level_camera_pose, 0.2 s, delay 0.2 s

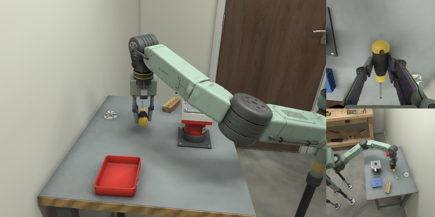R -53 413 807, -1 99 13, -100 0 -8, 32. Base. Camera 473, 2 43 90, 100 -4 0
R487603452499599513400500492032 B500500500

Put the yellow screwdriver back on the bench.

R487611452499599514400500492000
